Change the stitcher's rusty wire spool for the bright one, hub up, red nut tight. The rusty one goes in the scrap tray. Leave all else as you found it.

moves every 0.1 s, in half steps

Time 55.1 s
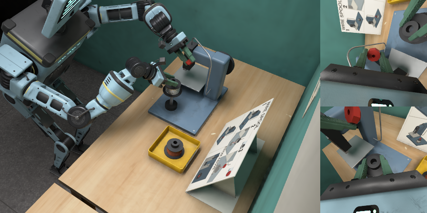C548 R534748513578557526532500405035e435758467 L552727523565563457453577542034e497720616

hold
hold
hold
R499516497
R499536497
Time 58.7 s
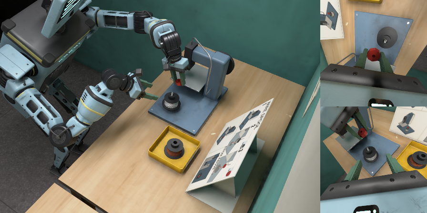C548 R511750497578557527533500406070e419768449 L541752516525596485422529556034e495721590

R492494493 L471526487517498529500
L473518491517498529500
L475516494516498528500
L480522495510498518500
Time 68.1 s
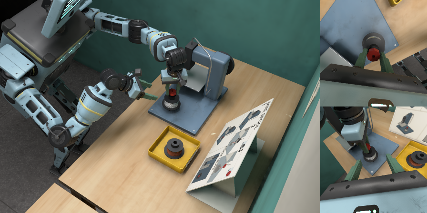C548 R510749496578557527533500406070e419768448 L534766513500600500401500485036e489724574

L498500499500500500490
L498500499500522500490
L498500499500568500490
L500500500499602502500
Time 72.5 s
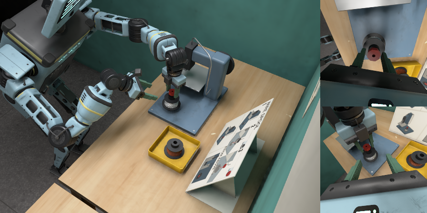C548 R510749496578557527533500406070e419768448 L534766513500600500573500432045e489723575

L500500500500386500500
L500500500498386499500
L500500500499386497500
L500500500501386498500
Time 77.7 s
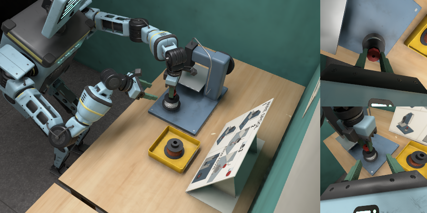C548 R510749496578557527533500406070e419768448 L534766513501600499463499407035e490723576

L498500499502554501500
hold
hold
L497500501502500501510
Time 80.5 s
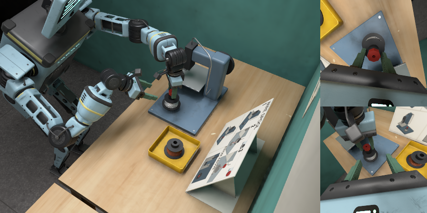C548 R510749496578557527533500406070e419768448 L534766513500600500464500593044e489724575

L500500500500386500500
L500500500500386500500
L500500500501386498500
L500500500501386498500
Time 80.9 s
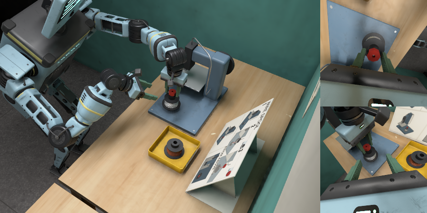C548 R510749496578557527533500406070e419768448 L534766513500600500406500534044e489724575

L500500500500386500500
L500500500500416500500
L500502500500462500500
L498502499500490500500
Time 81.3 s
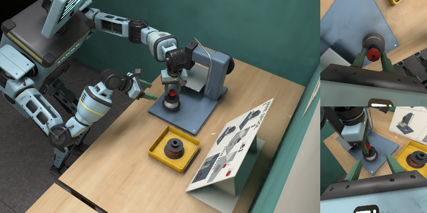C548 R510749496578557527533500406070e419768448 L534767513500600500401500485044e489724574

L500500500
L500500500500500500460
L500500500500502500460
L500500500500502500460
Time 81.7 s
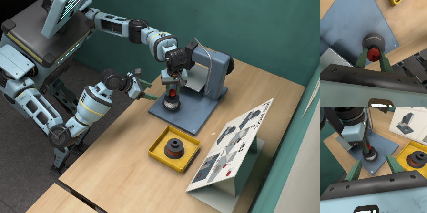C548 R510749496578557527533500406070e419768448 L534767513500600500401500485034e489724574

hold
hold
L499500502500530500500
L499500502500576500500
L499500502500606500500
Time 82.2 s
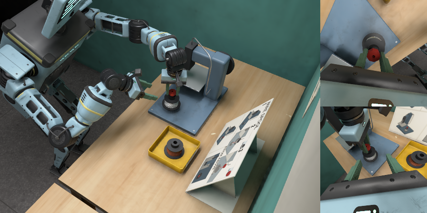C548 R510749496578557527533500406070e419768448 L534767513500600500401500511034e490724575

L500500500499614502500
L500500500501614503500
L500500500501614503500
L500500500501614503500
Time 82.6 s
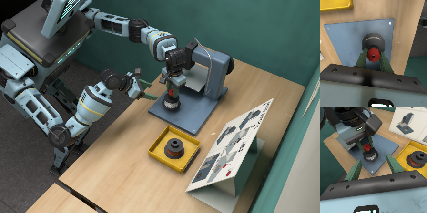C548 R510749496578557527533500406070e419768448 L534767513501600500443501582034e490724575

L500500500502616501500
L500500500502614501500
L500500500502614501500
L501500498502614501500
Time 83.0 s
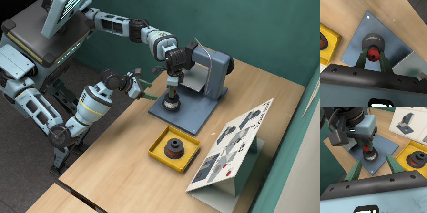C548 R510749496578557527533500406070e419768448 L534767513500600499524500597034e490724576

L501500498502616501500
L501500498502614501500
L501500498500614500500
L499500497500614500500
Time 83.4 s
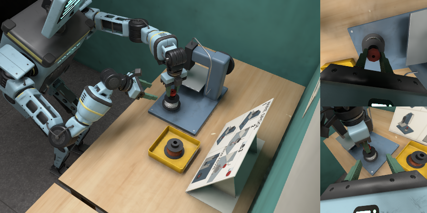C548 R510749496578557527533500406070e419768448 L534767514500600500584500554034e490723575

L499500497500614500500
L499500497499614502500
L499500497501616503500
L498500496501616503500
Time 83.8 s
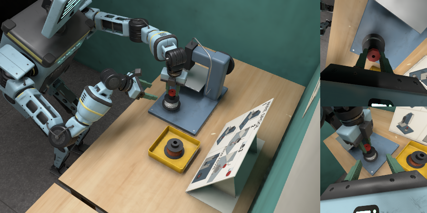C548 R510749496578557527533500406070e419768448 L534767514501600500592499462034e490723576

L498500496501614503500
L498500496501614503500
L497500498501614503500
L497500498502614501500
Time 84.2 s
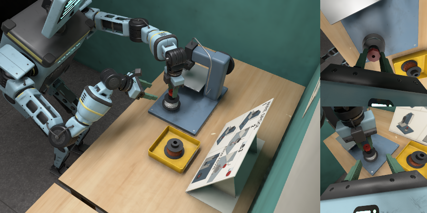C548 R510749496578557527533500406070e419768448 L534767513501600499532499405034e490723576

L497500498502614501500
L497500498503616502500
L497500498503594502500
L496500500502548501500
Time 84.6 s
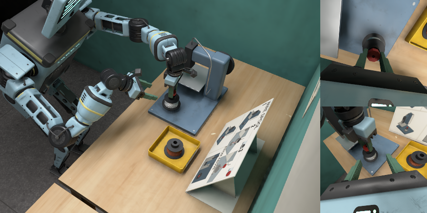C548 R510749496578557527533500406070e419768448 L534767513500600499455499411034e490723575

hold
hold
hold
L500500500500500500500
hold
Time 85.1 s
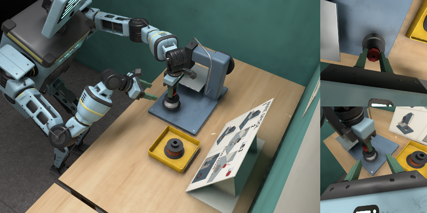C548 R510749496578557527533500406070e419768448 L534767513500600499449499414034e490723576

hold
hold
L498500499500500500510
hold
hold
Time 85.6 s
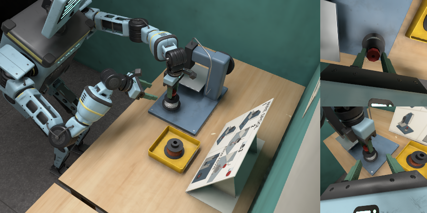C548 R510749496578557527533500406070e419768448 L534767513500600499449499414044e490723575

hold
L501500503502484501500
L499500502503442499500
L498500499501404498500
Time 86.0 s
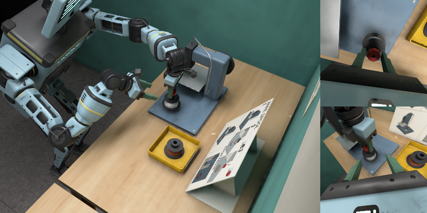C548 R510749496578557527533500406070e419768448 L534767513500600500466500406044e490723575

L498500499500388500500
L500500500500386500500
L500500500501386498500
L500500500499386497500
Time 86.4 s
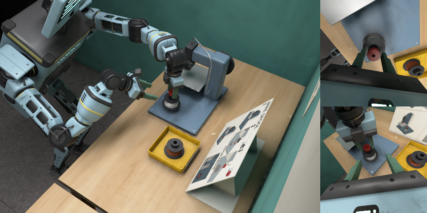C548 R510749496578557527533500406070e419768448 L534767513500600500548500412044e489723575

L500500500498386499500
L502500501500386500500
L500500500500386500500
L500500500501386498500
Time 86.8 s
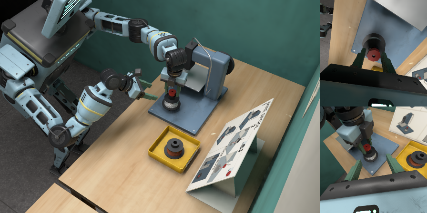C548 R510749496578557527533500406070e419768448 L534767513500600500598500478044e490723575

L500500500501386498500
L500500500501386498500
L500500500498386499500
L500500500498386499500
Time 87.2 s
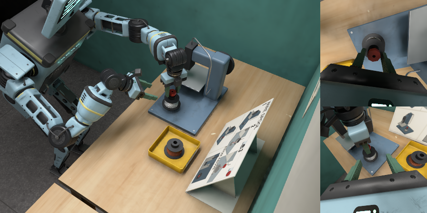C548 R510749496578557527533500406070e419768448 L534767513500600500580500559044e490723575

L500500500500386500500
L500500500501386498500
L500500500501384498500
L500500500500384500500
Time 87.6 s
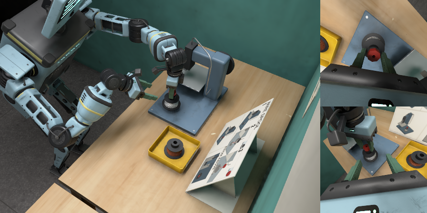C548 R510749496578557527533500406070e419768448 L534767513500600500508500600044e490724575

L500500500500386500500
L500500500500386500500
L500500500501386498500
L500500500501386498500
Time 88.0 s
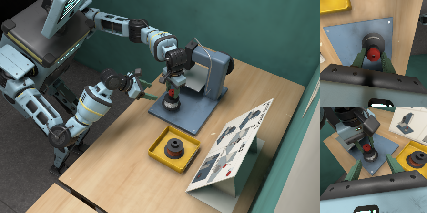C548 R510749496578557527533500406070e419768448 L534767513500600500430500571044e490724575

L498500499500386500500
L500500500500386500500
L500500500501394498500
L500500500501432498500
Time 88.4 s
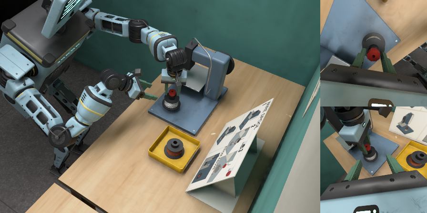C548 R510749496578557527533500406070e419768448 L534767513500600500400500496044e489724575

L500500500500476500500
hold
hold
L500500500500500500460
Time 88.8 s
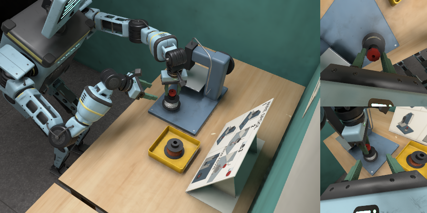C548 R510749496578557527533500406070e419768448 L534767513500600500401500485044e489724575

L500500500500500500460
L500500500500500500461
hold
L498500499500508500500
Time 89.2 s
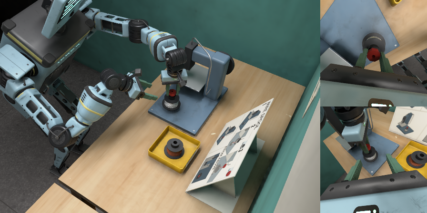C548 R510749496578557527533500406070e419768448 L534767513500600500401500485034e489724575

L498500499500550500500
L498500499499594502500
L498500499499614502500
L498500499499620502500
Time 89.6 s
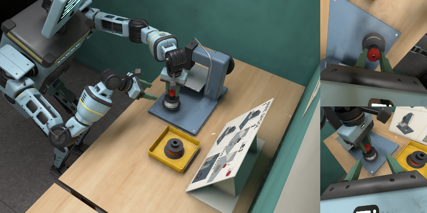C548 R510749496578557527533500406070e419768448 L534767513501600500409501541034e490724575

L498500499501620503500
L498500499501618503500
L498500499501618503500
L500500500501618503500
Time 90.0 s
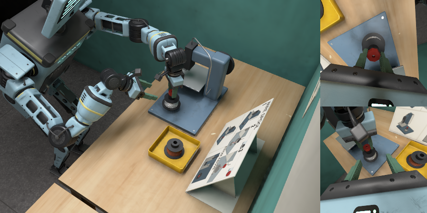C548 R510749496578557527533500406070e419768448 L534767513501600500474501597034e490724576

L500500500501618503500
L498500499502618501500
L498500499502620501500
L498500499502620501500
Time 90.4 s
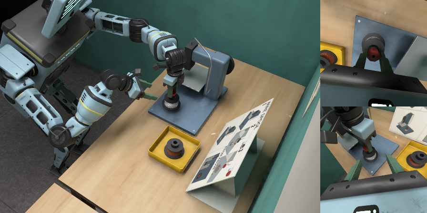C548 R510749496578557527533500406070e419768448 L534767513500600499549500587034e490723576

L498500499502618501500
L499500497502618501500
L499500497502620501500
L499500497500620500500
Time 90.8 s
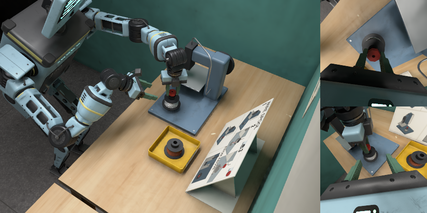C548 R510749496578557527533500406070e419768448 L534767514500600500600500506034e490723575

L498500499500618500500
L498500499499618502500
L498500499501618503500
L498500499501614503500
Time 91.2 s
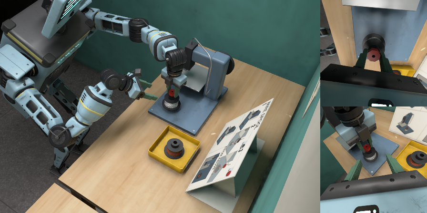C548 R510749496578557527533500406070e419768448 L534767513501600500568499427034e490723575

L498500499501592503500
L498500499501568503500
L498500499502556501500
L498500499500556500500
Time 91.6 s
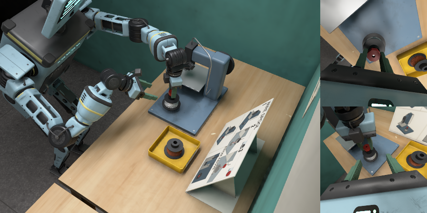C548 R510749496578557527533500406070e419768448 L534767513500600500519500402034e490723575

L498500499500556500500
L498500499502552501500
L500500500502536501500
hold
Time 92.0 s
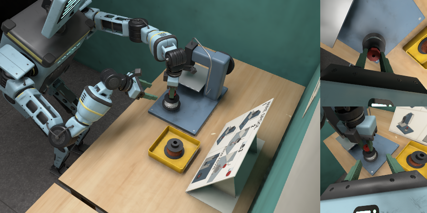C548 R510749496578557527533500406070e419768448 L534767513500600500487500401034e490723575

L500500500500508500500
hold
hold
L499500497500506500526
hold
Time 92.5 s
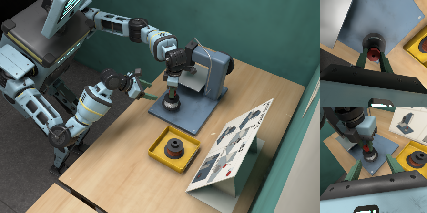C548 R510749496578557527533500406070e419768448 L534767513500600500486500401035e490723575

hold
L501500503
L501496503
L499472502
